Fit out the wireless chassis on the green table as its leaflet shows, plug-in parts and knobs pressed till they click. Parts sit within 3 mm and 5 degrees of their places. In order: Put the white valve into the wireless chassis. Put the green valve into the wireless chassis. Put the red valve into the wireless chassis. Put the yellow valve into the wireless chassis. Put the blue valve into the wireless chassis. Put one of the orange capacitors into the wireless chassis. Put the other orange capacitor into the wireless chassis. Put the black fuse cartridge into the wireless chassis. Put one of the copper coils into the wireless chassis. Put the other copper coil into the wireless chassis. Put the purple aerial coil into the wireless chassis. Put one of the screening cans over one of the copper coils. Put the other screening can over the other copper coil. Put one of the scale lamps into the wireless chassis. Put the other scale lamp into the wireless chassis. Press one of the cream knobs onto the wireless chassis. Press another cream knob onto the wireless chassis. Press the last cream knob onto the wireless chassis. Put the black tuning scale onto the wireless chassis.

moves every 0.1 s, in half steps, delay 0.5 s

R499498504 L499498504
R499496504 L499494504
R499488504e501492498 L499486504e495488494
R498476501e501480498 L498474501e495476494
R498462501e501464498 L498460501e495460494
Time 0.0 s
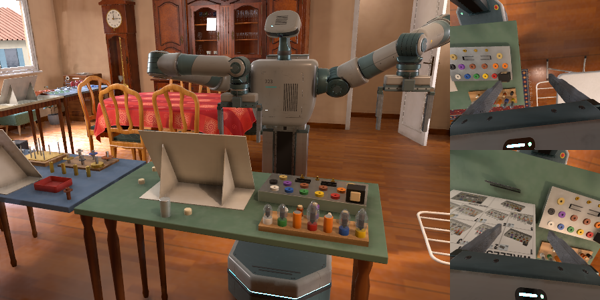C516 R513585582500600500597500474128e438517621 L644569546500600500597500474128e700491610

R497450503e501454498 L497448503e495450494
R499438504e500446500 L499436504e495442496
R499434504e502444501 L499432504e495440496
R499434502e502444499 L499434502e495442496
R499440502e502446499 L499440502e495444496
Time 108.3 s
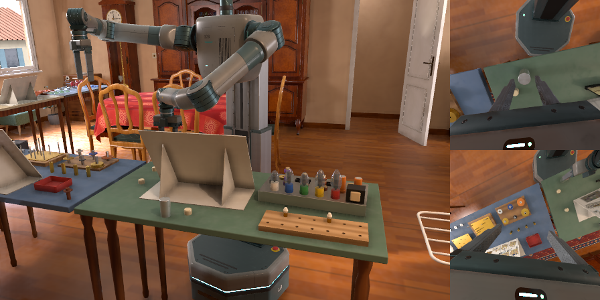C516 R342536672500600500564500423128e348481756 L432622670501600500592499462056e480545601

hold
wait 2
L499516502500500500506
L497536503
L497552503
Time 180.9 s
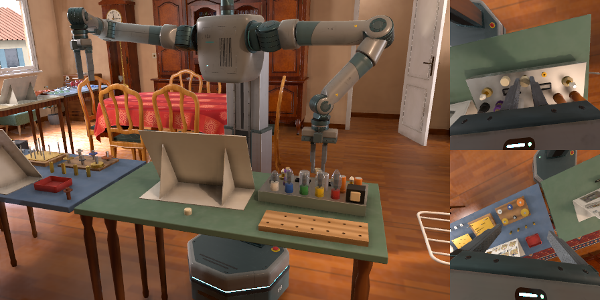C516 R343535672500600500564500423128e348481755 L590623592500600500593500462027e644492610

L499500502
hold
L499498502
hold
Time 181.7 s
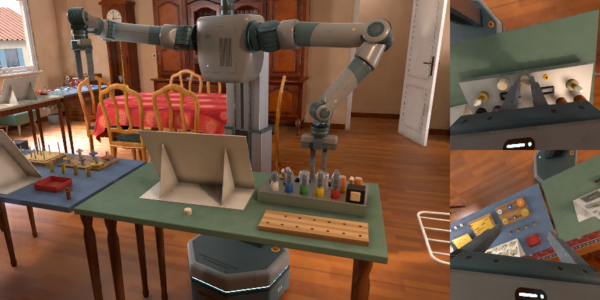C516 R343535672500600500564500423128e348481755 L590629592500600500593500462027e641495605

hold
hold
L501494502
L500474500
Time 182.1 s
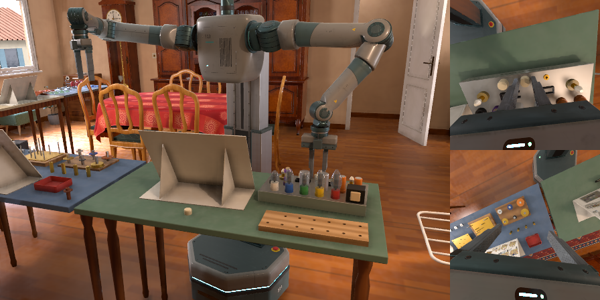C516 R343535672500600500564500423128e348481755 L590629592500600500593500462050e641495605

L496450493500502500500
L484424475500504500500
L469410456500508500500
L451412432500512500500
L437424417500516500500
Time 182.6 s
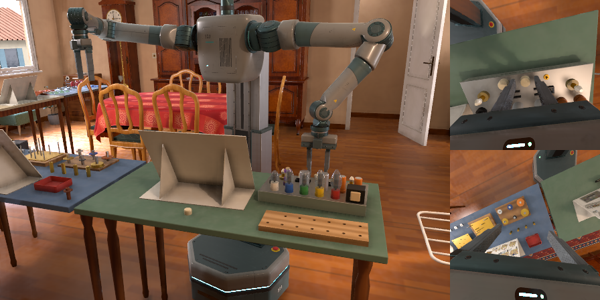C516 R343535672500600500564500423128e348481755 L590628592500600500593500462052e641495606

L425440407500518500500
L416452403500520500500
L409462405500520500500
L404468408500520500500
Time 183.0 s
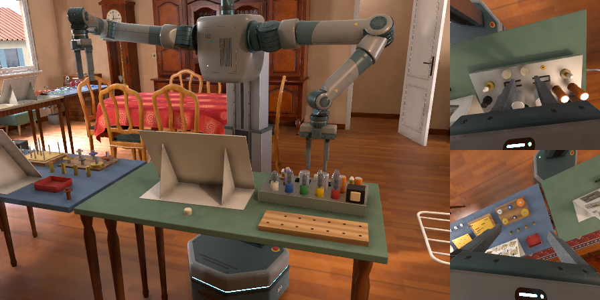C516 R343535672500600500564500423128e348481755 L586616587500600500592500460052e644491611

L398476414500522500500
L392482419500522500500e418528408
L387488423498522501500e408524409
L383492429498522501500
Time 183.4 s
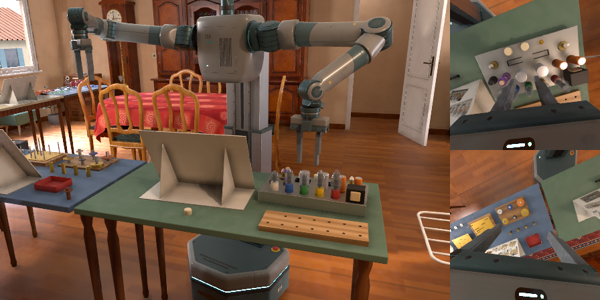C516 R343535671500600500564500423128e348481755 L574605571500600500587500450052e640493604

L380498438498524499500
L376502447500524500500
L373508457500524500500
L369510464499522502500
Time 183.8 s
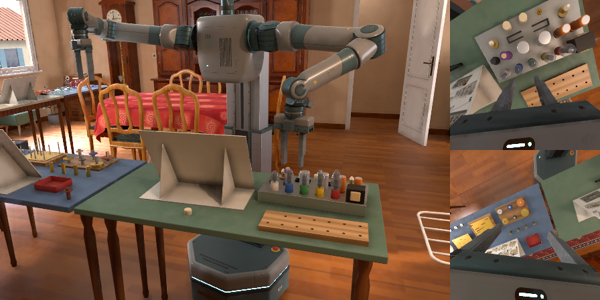C516 R343535672500600500564500423128e349481755 L556602557500600501580500440052e629499590

L368516474498522501500e378522440
L368520482498522501500
L367524491498522499500
L366526496498522501500
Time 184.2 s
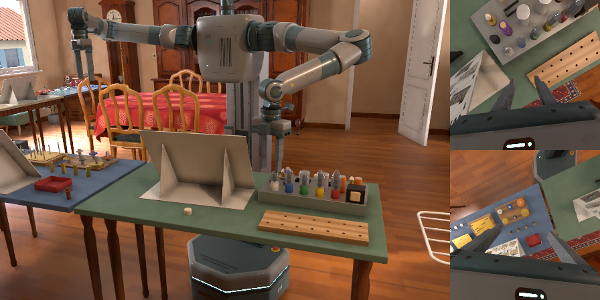C516 R343535672500600500564500423128e349481756 L535602546500600501570500429052e612503575

L367532505498522501500
L370538510499522502500
L374546518499520502500e371536485
L379554521499518502500
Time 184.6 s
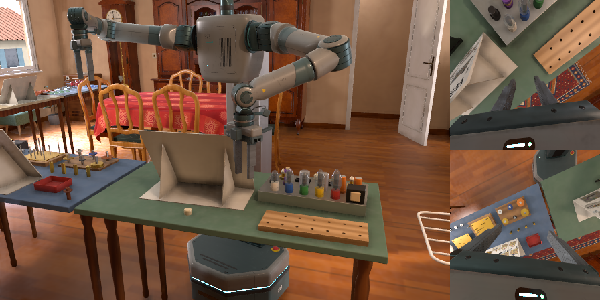C516 R343535672500600500564500423128e349481756 L513605541500600501560500420052e592507565

L385564525498516501500
L397574526498516501500
L423582521
L452582515499508502500
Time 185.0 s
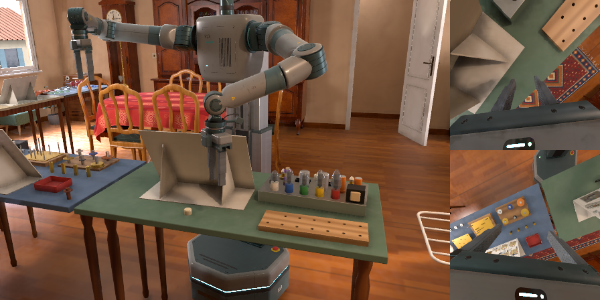C516 R343535672500600500564500423128e349481756 L490611541500600501550500413052e571513559

L479564508
L493540502
L500518500
hold
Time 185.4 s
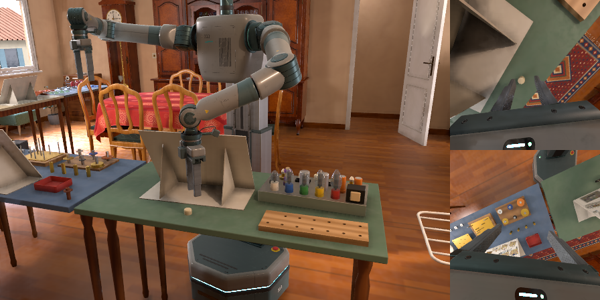C516 R343535672500600500564500423128e349481756 L470622545501600500541500409052e550520559

hold
hold
hold
hold
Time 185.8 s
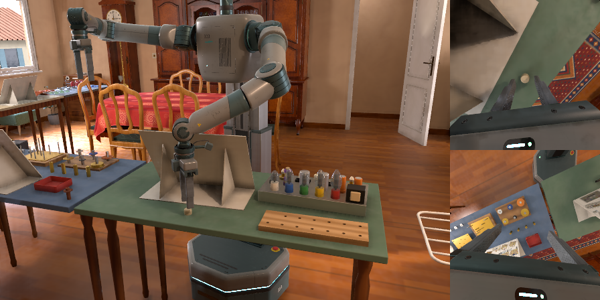C516 R343535672500600500564500423128e349481756 L466633546500600501539501408052e541528562

L504498501
L506498500
hold
hold
hold
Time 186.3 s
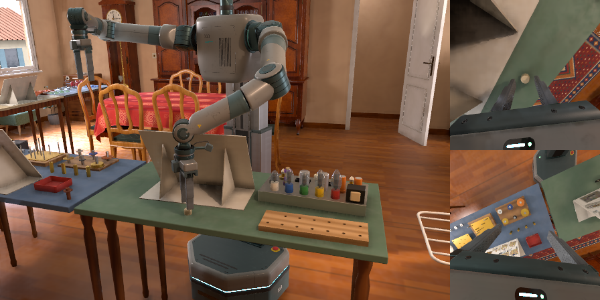C516 R343535672500600500564500423128e349481756 L465633547500600500539500408052e541529562

L500518500e482508503
L500538500
L500544500
L502534501
hold
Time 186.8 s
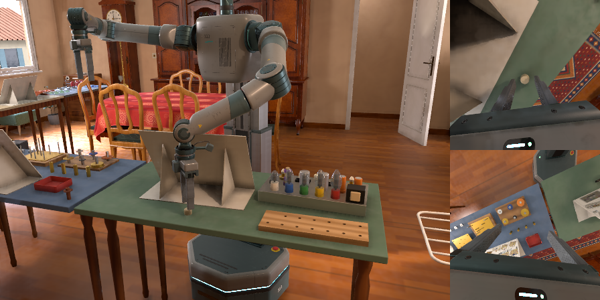C516 R343535672500600500564500423128e349481756 L466633546500600500539500408052e542528562

L502506501
hold
hold
hold
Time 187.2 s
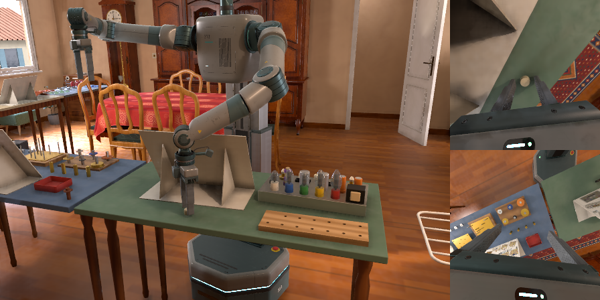C516 R342535672500600500564500423128e349481756 L466639546500600501539501408052e540531563

L504498501500500500460
L504498501500500500460
L504498501500500500460
L502498501500500500473
hold
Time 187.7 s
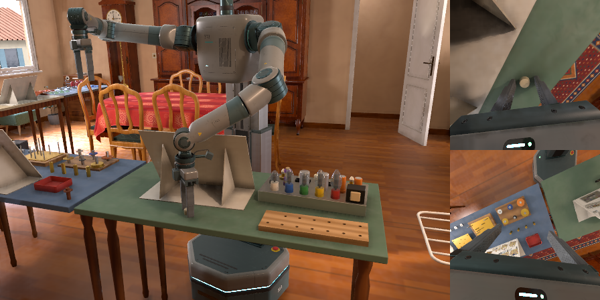C516 R343535672500600500564500423128e349481756 L465641546500600500539500408052e539532563

hold
L502484501
L504458501
L513426498
L529402492500498500500
L556392485500494500500e565432475
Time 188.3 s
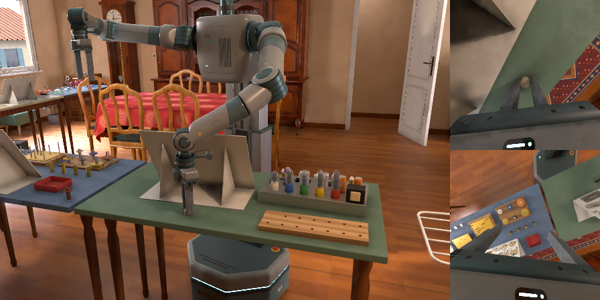C516 R343535672500600500564500423128e349481756 L466641546500600500539500408027e539532563

L581398480500492500500
L603412476502490499500
L618426474502490499500
L626438476502488499500
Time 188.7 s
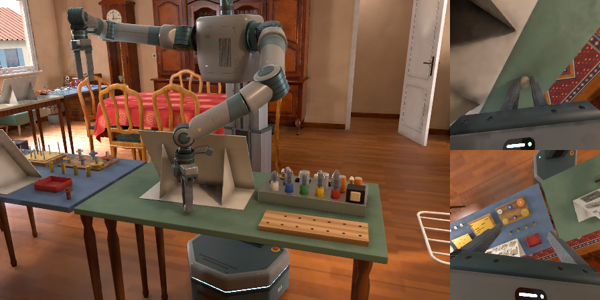C516 R342535672500600500564500423128e349481756 L466635546500600500539500408027e541529562

L631446480500488500500
L634452485500488500500e617462519
L634458491500488500500e616462525
L636464498501486498500
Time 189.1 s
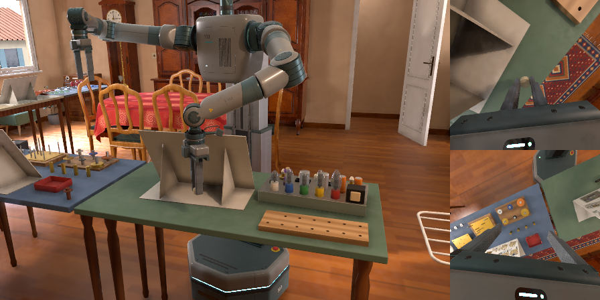C516 R343535672500600500564500423128e349481756 L477618543500600499542499409027e555518558

L636468504501486498500
L638472511502486499500
L639476517502486501500
L638480526502486501500
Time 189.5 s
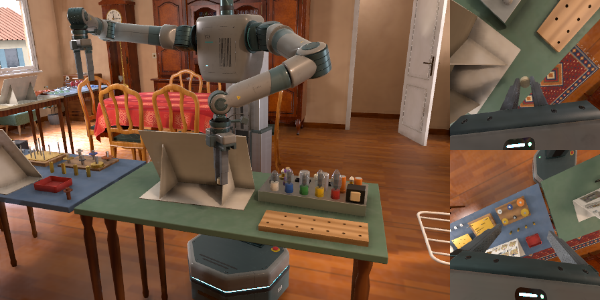C516 R343535672500600500564500423128e349481756 L499608539500600500548500413027e577511560

L636484533500486500500
L634488541500486500500
L632492549501486498500
L629494556501486498500
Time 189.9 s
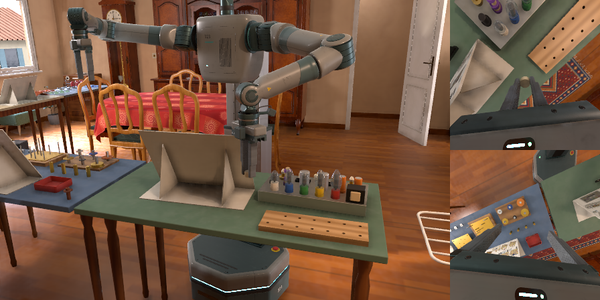C516 R343535672500600500564500423128e349481756 L522603539500600500555500417027e597506567

L625498563501486498500
L622502569500486500500
L619508576500486500500
L614512581500486500500
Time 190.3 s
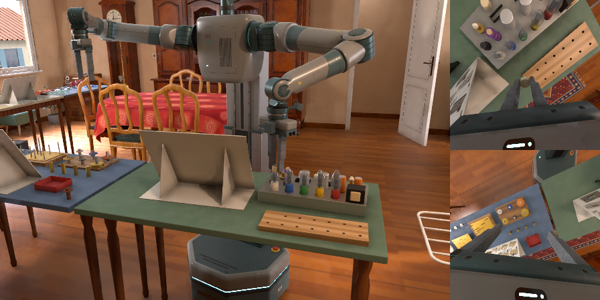C516 R343535672500600500564500423128e349481756 L545600544499600500562500422027e617502579

L610516586502486501500e564470596
L605522591502486501500e558472596
L600530594502486501500
L593542596500488500500
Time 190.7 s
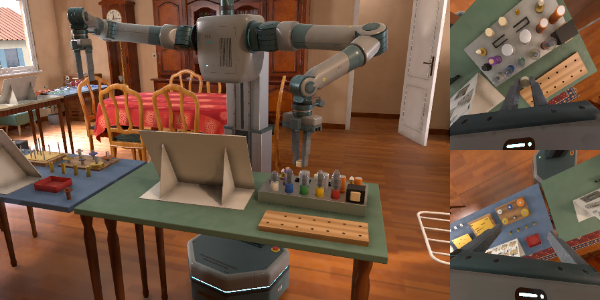C516 R343535672500600500564500423128e349481756 L567600553500600500568500427027e633497594

L588556592501488498500
L571566579e515488534
L548576558500494500500e500506500
L527570535e494516484
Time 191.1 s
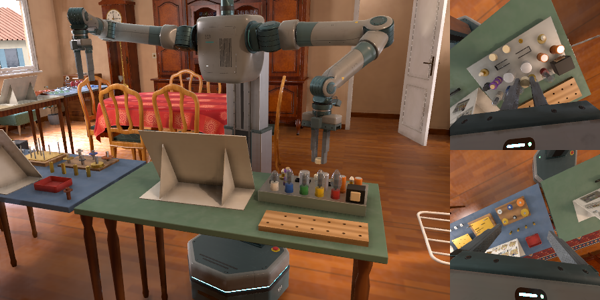C516 R343535672500600500564500423128e348481755 L586603567500600500574500433027e645491611

L512552516
L505528506
hold
hold
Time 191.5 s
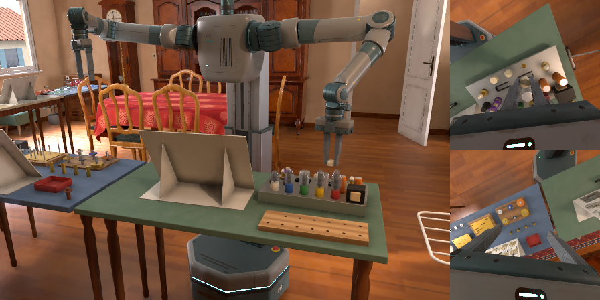C516 R343535672500600500564500423128e348481755 L601612583500600500579500438027e650487622

hold
hold
hold
hold
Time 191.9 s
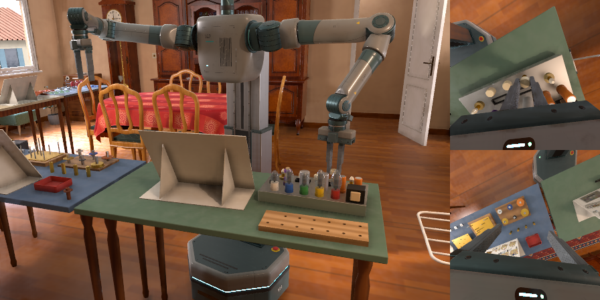C516 R343535671500600500564500423128e348481755 L604622586500600500579500439027e649489619

hold
L499500502
L497500503
hold
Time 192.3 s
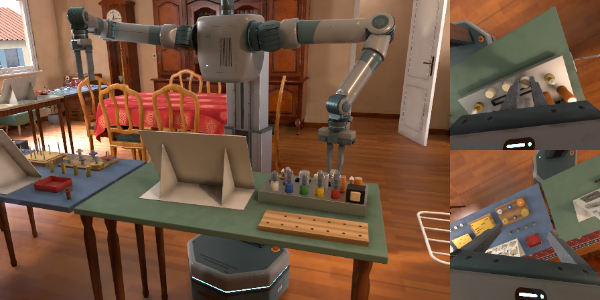C516 R343535672500600500564500423128e348481755 L604622587500600500579500439027e649489619

hold
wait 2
L501506502
L501514502
L499524502
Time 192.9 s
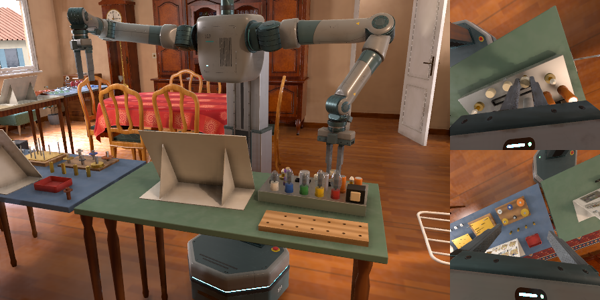C516 R343535672500600500564500423128e348481755 L604622587500600500579500439027e648490619

L499530502
L499534502
L501530502e483510464
L501524502
L499504502
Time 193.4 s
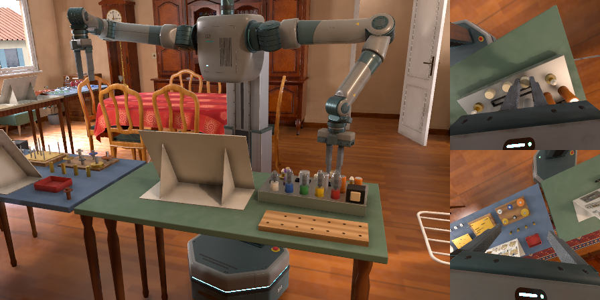C516 R343535672500600500564500423128e348481755 L604624587500600500579500439027e648490618

hold
hold
hold
hold
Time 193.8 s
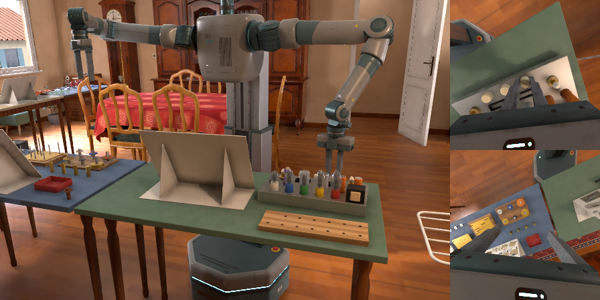C516 R343535672500600500564500423128e348480755 L604629587500600500579500439028e646492613

hold
L499494502500500500514
L499494502500500500511
hold
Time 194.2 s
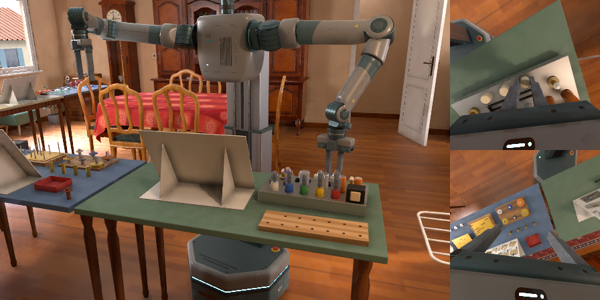C516 R343535672500600500564500423128e348480755 L604629587500600500579500439027e645491612

hold
L499492502
L499492502
L498478501
L489458501500502500500
L463440498500510500500
L435432494500518500500
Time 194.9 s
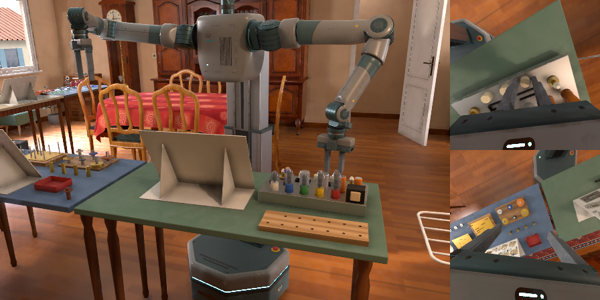C516 R343535672500600500564500423128e348480755 L604629587500600500579500439038e645491613

L404436493500526500500
L384444491500532500500
L372456496500536500500
L369464500500538500500
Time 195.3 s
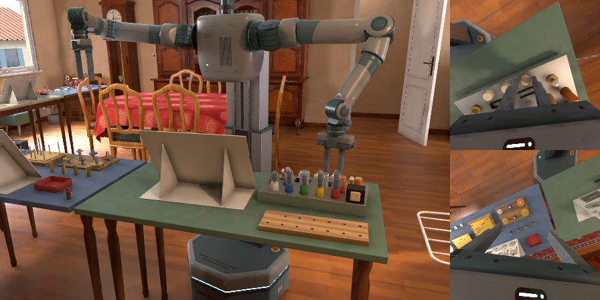C516 R343535671500600500564500423128e348480755 L603625587500600500579500439038e646490615

L367472507500540500500
L368476512500540500500
L365480519500540500500
L366482524500540500500
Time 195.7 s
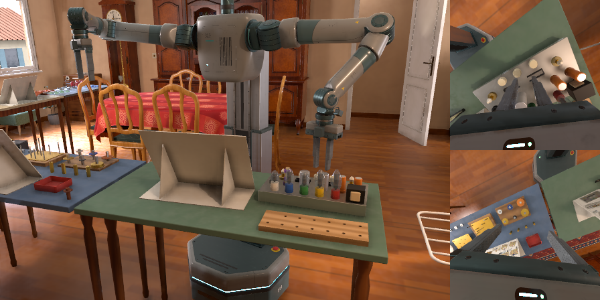C516 R343535672500600500564500423128e348480755 L589615585500600500570500429038e646490613

L366486530500540500500
L367490534499540502500
L369494543499542502500e375552406
L372498548501542502500e360546409
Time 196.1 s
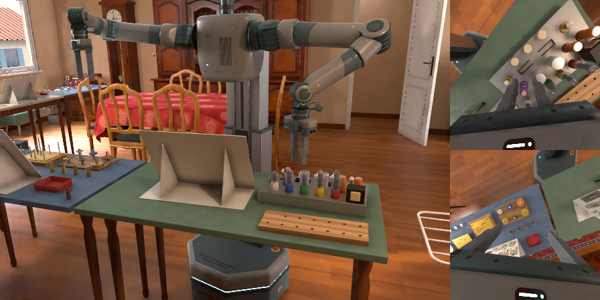C516 R343535672500600500564500423128e348480755 L566609586500600500552500415038e637496599

L376500556502542501500e354546416
L378502561500540500500
L381506565500540500500
L384510570500540500500
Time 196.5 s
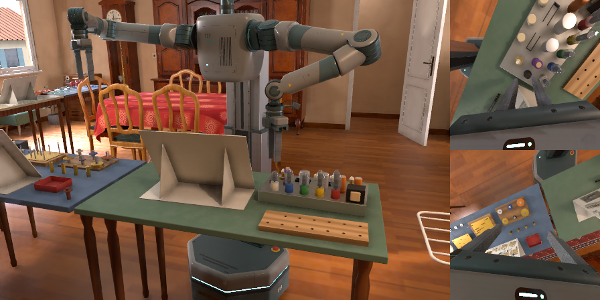C516 R343535672500600500564500423128e348480756 L543607590501600500531500405038e620505582

L387514575500538500500e330550463
L391520581500538500500
L394528584501538502500
L404538580501536502500
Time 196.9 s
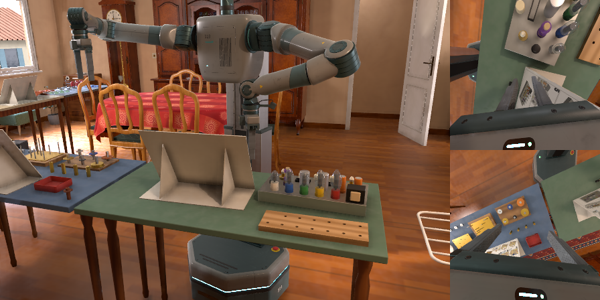C516 R343535672500600500564500423128e349481756 L522607599500600500506500400038e596513568

L427550564501528502500
L454556545499518502500
L481546524
L495532511
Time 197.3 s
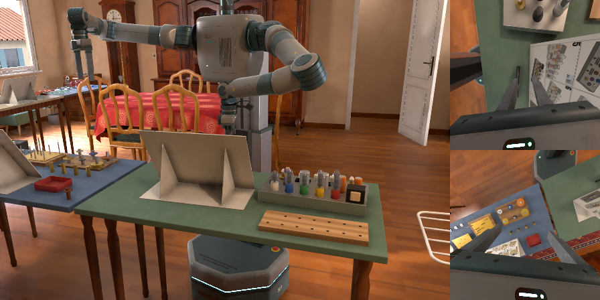C516 R343535672500600500564500423128e349481756 L502609611501600500483500401038e567522561

L501516502
hold
hold
hold
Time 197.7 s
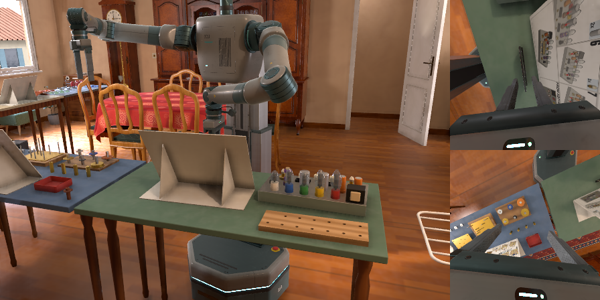C516 R342535672500600500564500423128e349481756 L488617622501600500466500406038e546532563

hold
hold
hold
hold
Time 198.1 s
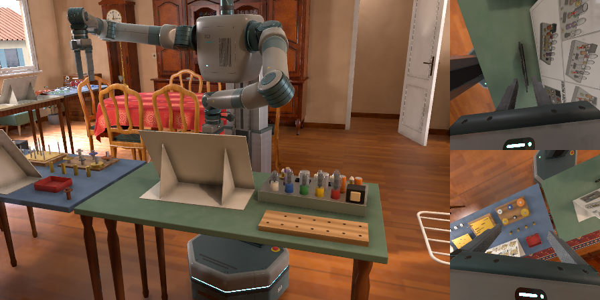C516 R343535672500600500564500423128e349481756 L487622624500600500465500406038e544535564

L504500499
hold
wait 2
L502516501e496502501
L502534501
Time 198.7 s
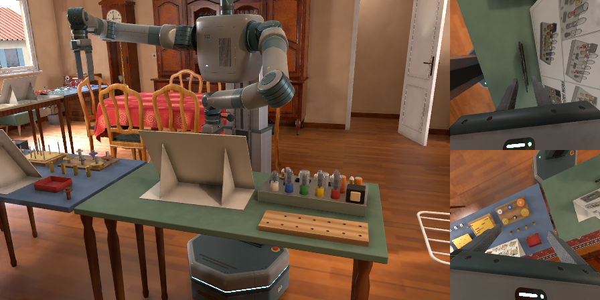C516 R343535672500600500564500423128e349481756 L487622624500600500465500406038e545535564

L502550501
L500552500
L501542502500500500500
L501526502
